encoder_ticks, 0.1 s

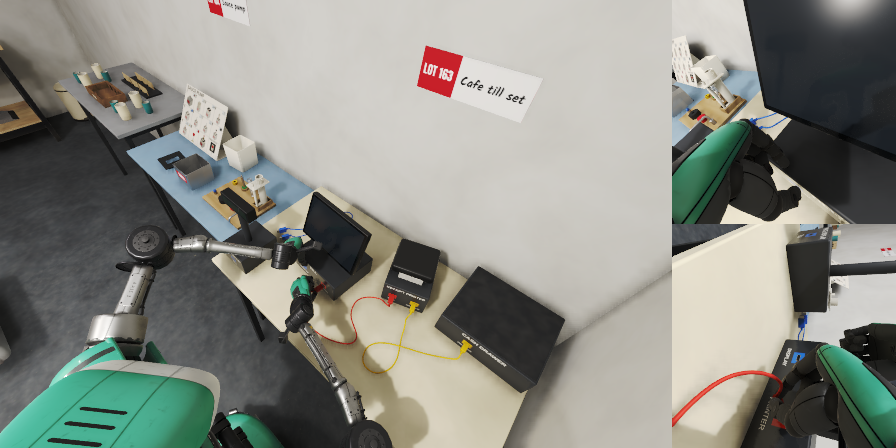R joints 85 13 -84 90 33 -48 -9, 589 149 47, 72 -5 -70, 9 100 2, 0, tips 19 39 123, 17 56 124, 7 44 70, -10 41 62, -21 39 56. L joints 124 45 -118 98 -119 75 -64, 638 242 99, 24 -13 -96, -60 -80 -4, 14, tips 15 -26 125, 15 -67 126, 6 -43 74, -10 -40 66, -22 -39 59. Torso joints 181. Base. Camera 242 -249 963, 51 45 -74, 68 -73 2
3012,2192,1088,3073,2427,1503,1948,0,19,39,123,17,56,124,7,44,70,-10,41,62,-21,39,56,3458,2563,709,3163,691,2898,1324,14,15,-26,125,15,-67,126,6,-43,74,-10,-40,66,-22,-39,59,181,0,0,2048

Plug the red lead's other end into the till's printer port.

3018,2187,1089,3040,2445,1522,1925,0,16,43,122,17,51,123,7,44,70,-10,41,62,-21,39,56,3442,2561,704,3152,709,2892,1318,11,15,-27,124,13,-61,124,6,-43,74,-10,-40,66,-21,-39,59,180,0,0,2048
